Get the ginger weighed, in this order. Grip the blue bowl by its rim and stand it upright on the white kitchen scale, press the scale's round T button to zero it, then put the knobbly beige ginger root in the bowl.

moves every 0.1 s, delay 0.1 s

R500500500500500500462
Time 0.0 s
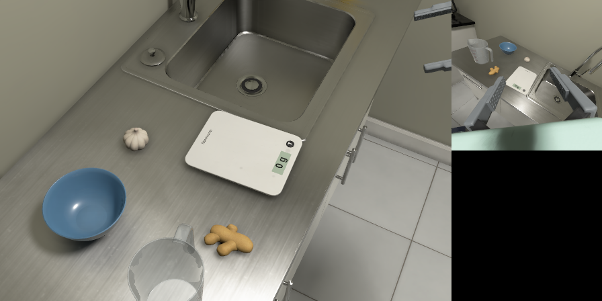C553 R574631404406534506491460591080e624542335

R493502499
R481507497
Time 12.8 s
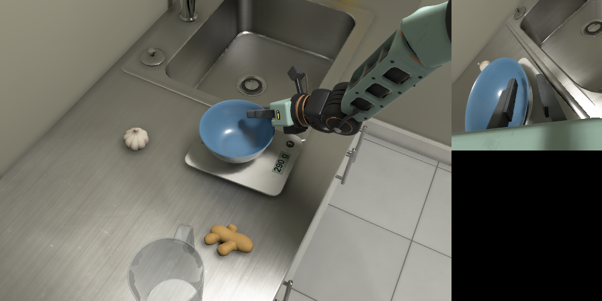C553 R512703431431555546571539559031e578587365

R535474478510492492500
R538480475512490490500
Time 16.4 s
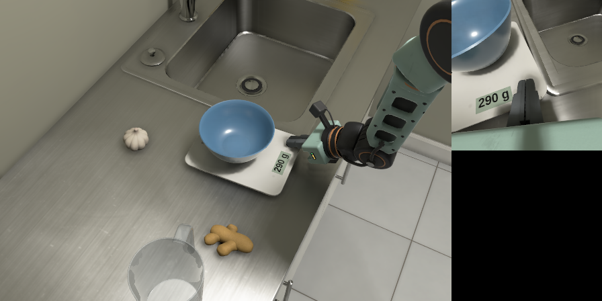C553 R529716422434558548558500581000e571592363

R500488500
R500483500
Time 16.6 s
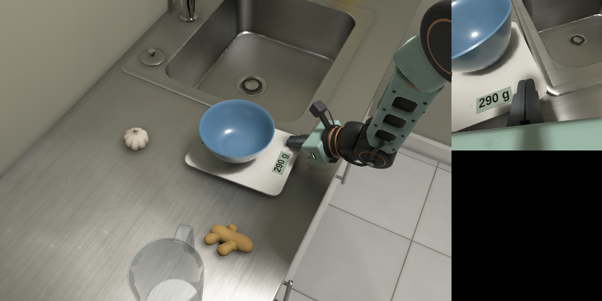C553 R529715422434558548558500581000e572591363

R500483499
R500488499
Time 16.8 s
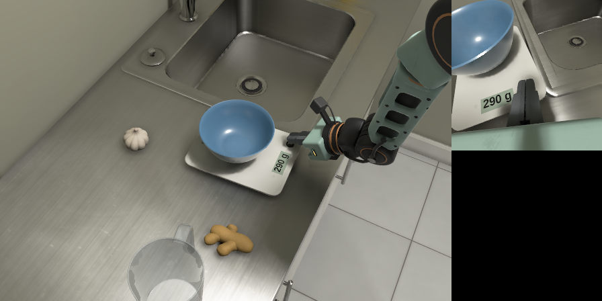C553 R529713422434558548558500581000e572589362

R500493500
R500497500
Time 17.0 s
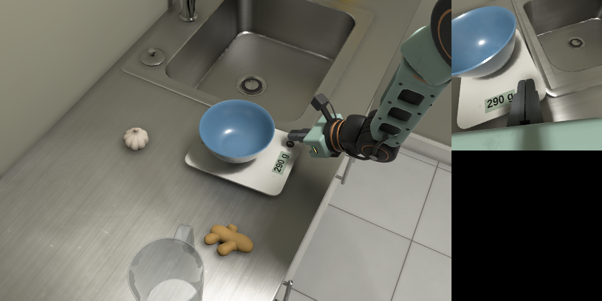C553 R529711422434558548558500581000e572587362

hold
hold
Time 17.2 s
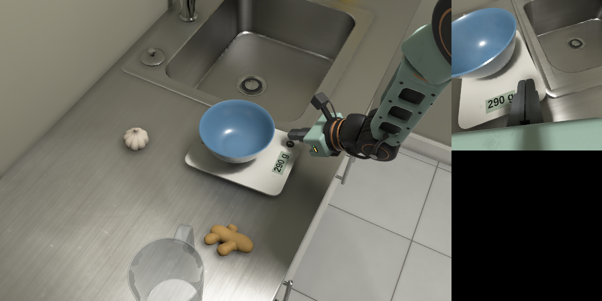C553 R529710422434558548558500581000e573587361

R503491494500499500540
R506482487500498500540
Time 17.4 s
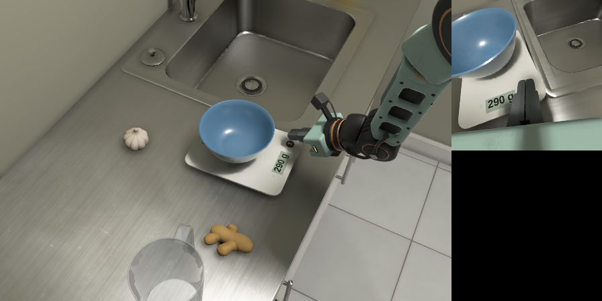C553 R529710422434558548558500581000e573587361

R504472472500495500540
R498469457500492499540
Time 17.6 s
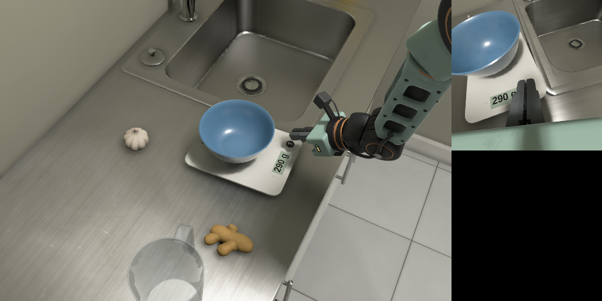C553 R530706418433558546557500582020e574581359

R489473445500490499540
R483478439500488499538
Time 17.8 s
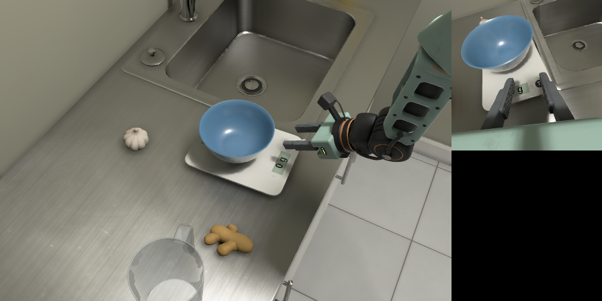C553 R529702411431558543553500585046e575578357

R479483438499487499500
R475486438499486499500
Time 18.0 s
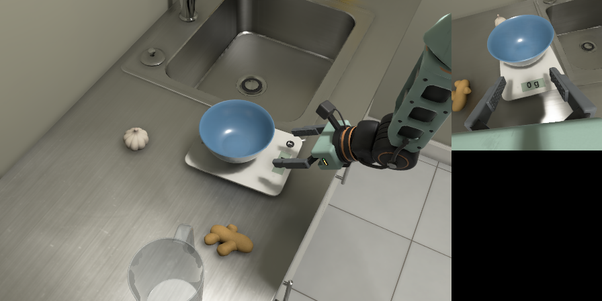C553 R525697398428559537546499589079e573571351

R473490437499486499500
R472492437499487499500
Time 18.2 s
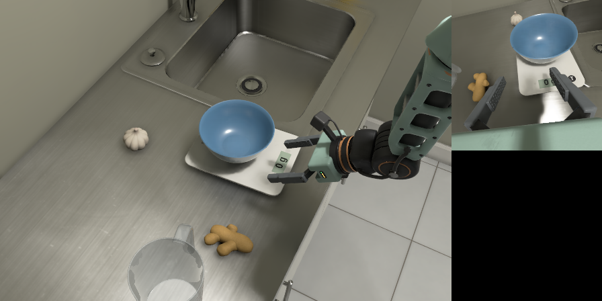C553 R522696390426559533540499592079e573569349

R470495438499487499500
R468499440500488499500
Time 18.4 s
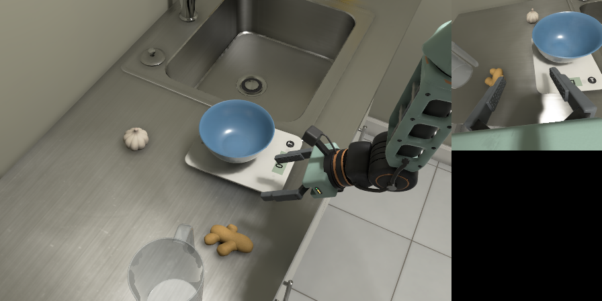C553 R517695380424560527533500594079e571567345

R466505447500489500500
R466511456500490500500
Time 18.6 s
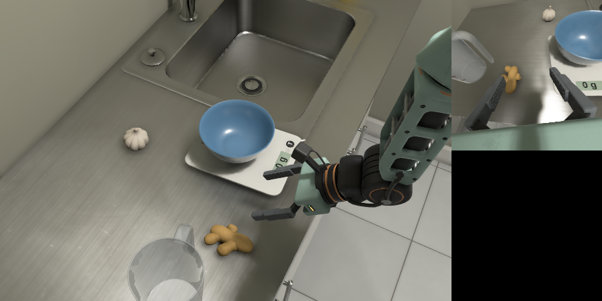C553 R512694370423560521526499597079e568566341

R470515472499493500500
R476516485
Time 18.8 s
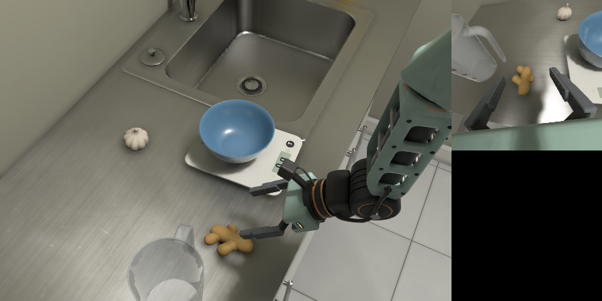C553 R505697361422560516519500598079e562568337

R485512494
R493506498500499500500
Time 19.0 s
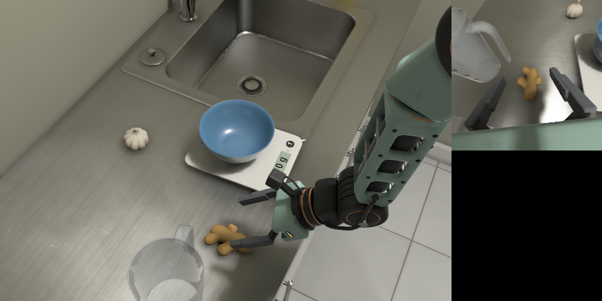C553 R502699360422560515519500598079e561570337

hold
hold
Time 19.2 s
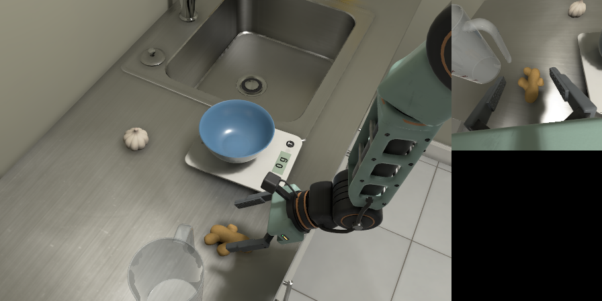C553 R501700360422560514518500598079e560571338

hold
hold
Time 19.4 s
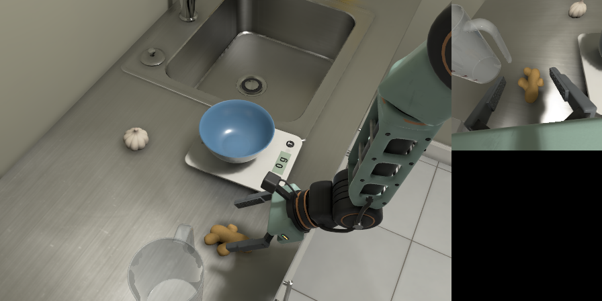C553 R501700360422560514518500598079e560571338

hold
hold
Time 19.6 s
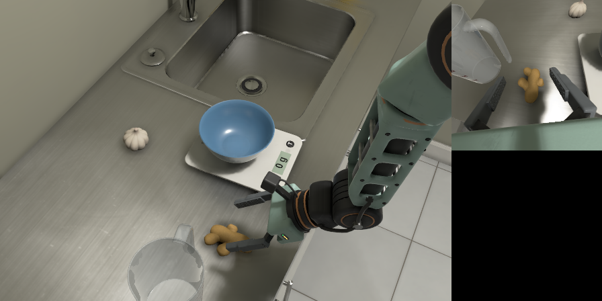C553 R501700360422560514518500598079e560571338

hold
hold
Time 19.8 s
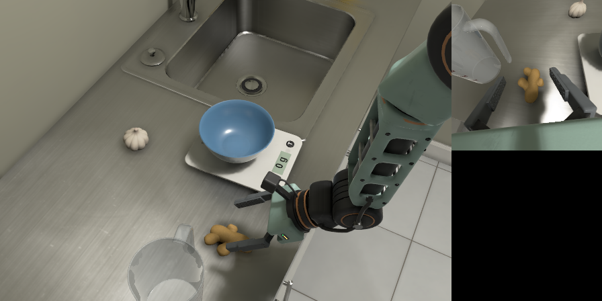C553 R501700360422560514518500598079e560571338

R497508501
R493516502
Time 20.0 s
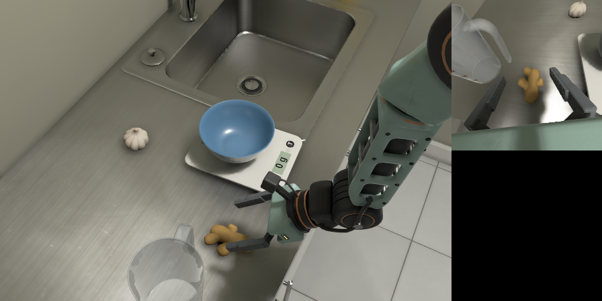C553 R501701360422560514518500598079e560572338

R490526503
R490530503
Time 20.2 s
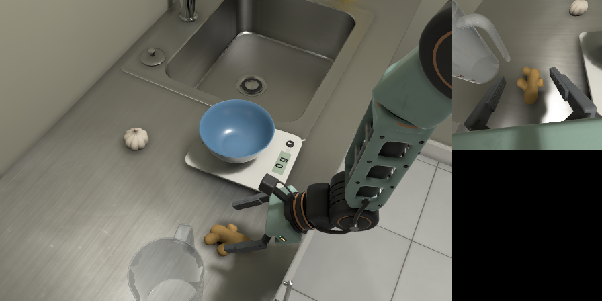C553 R499704360422560514518500598079e558573338

R492529502
R494526501e484525503
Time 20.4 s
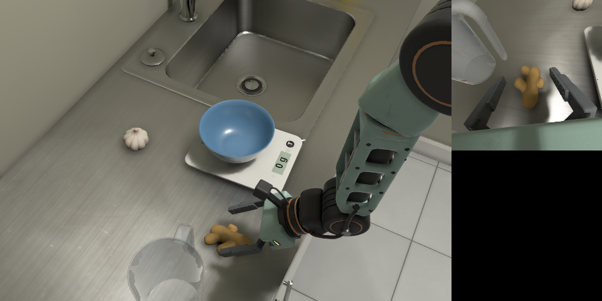C553 R498709361422560514518500598079e556578340

R496521501e487520501
R497515500e491515501
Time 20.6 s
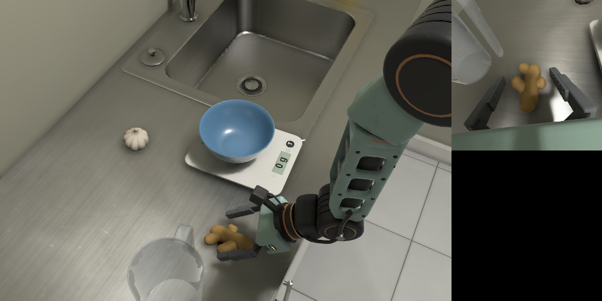C553 R496713361422560514518500598079e553583341

R498509500
hold
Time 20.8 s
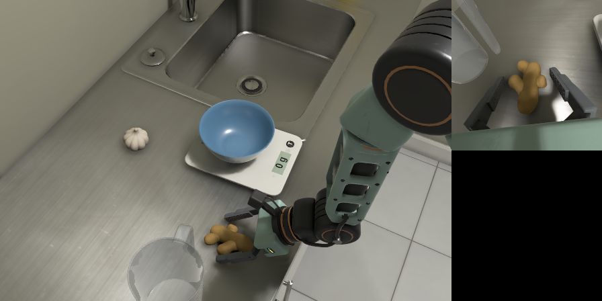C553 R496716361422560514518500598079e551586341

hold
hold
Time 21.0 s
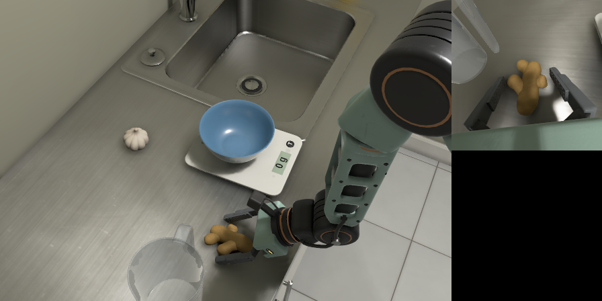C553 R496717361422560514518500598079e551587341

R501499500500501500460
R501500500500501500460
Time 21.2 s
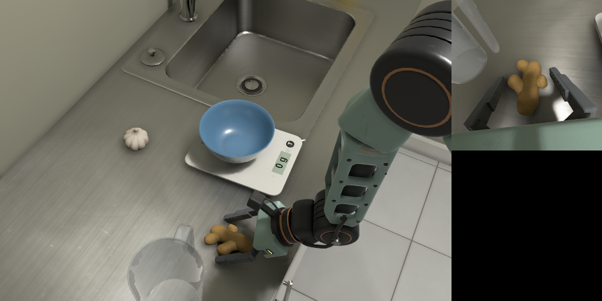C553 R496717361422560514518500598079e551587341

R500500500500500500460
R500500500
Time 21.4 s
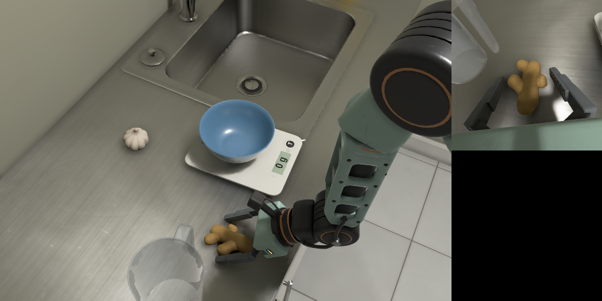C553 R496717361422560515518500598078e551587341

R500499500500500500460
R500499499500500500490
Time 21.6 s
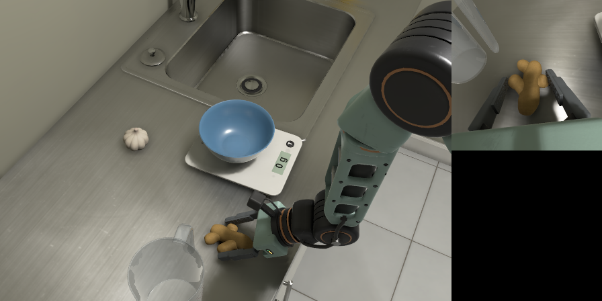C553 R496717361422560514518500598064e551587341

R500499499500500500490
R500499500500500500490
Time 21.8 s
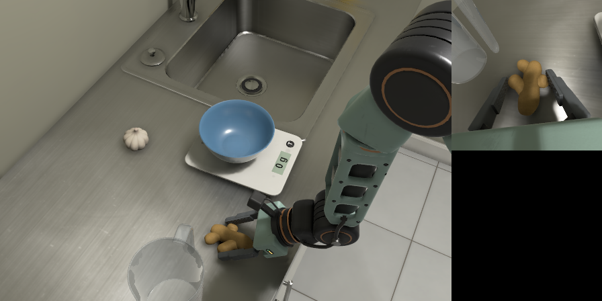C553 R496717361422560514518500598064e551587341

hold
hold
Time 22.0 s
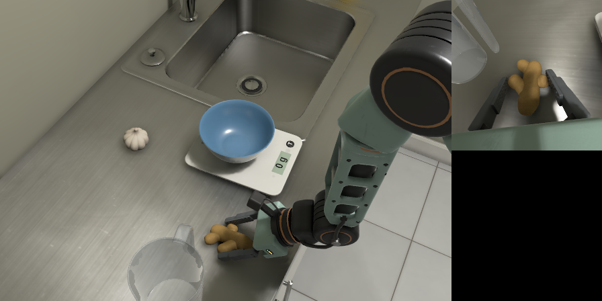C553 R496717361422560514518500598064e551587341

hold
hold
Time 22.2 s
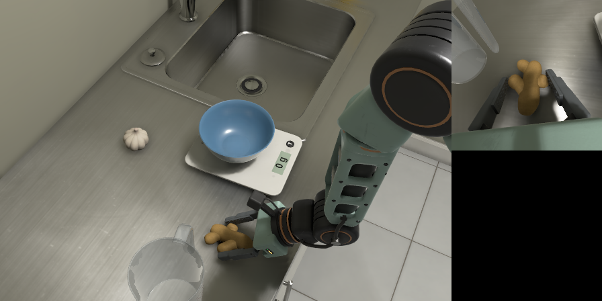C553 R496717361422560514518500598064e551587341

R500489500
R500477502
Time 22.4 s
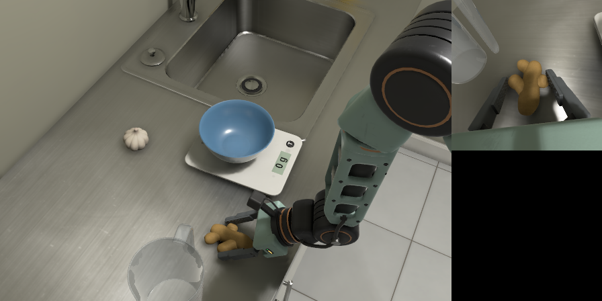C553 R496717361422560515518500598064e551587341

R501460508500502499500
R501450516499505498500
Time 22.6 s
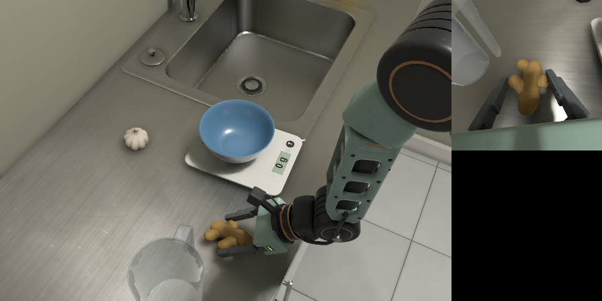C553 R496712362422560515518500598064e552584341

R502448528499509497500
R503452539498512496500
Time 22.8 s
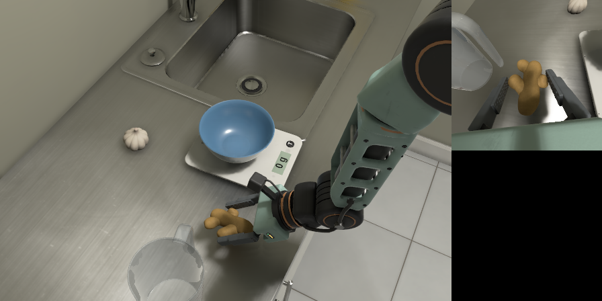C553 R496701366424562518523500597064e558573337

R504461550498514495500
R503469557497515494500
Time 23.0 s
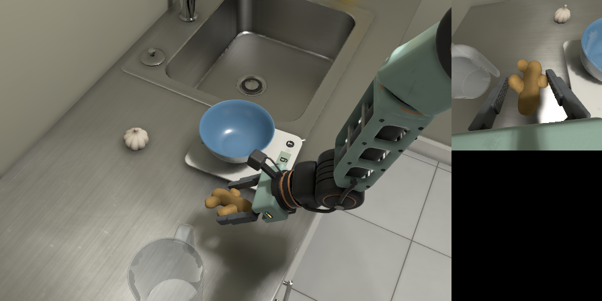C553 R496696372426564522529501596064e561569337

R504479562497516494500
R504485565498517494500
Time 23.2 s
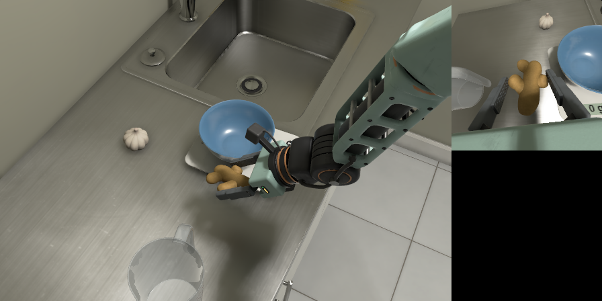C553 R497690384432567528539501592064e567564337

R505491566498516494500
R504494565498515494500
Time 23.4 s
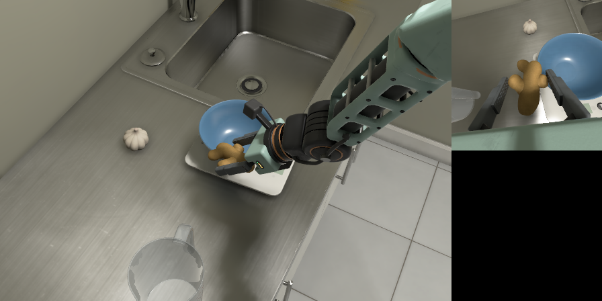C553 R498689393436569532546501589064e568564338

R504500561498513495500
R504504555499511496500
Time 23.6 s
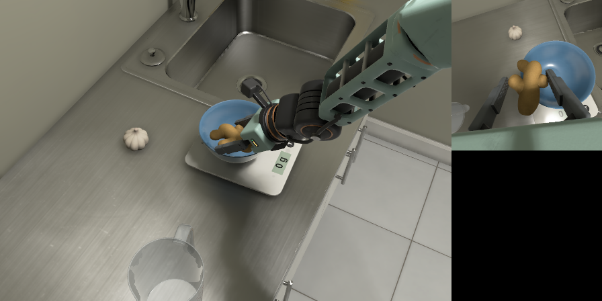C553 R498688407443573537555501583064e570567344

R503511541499507498500
R501514527500504499500
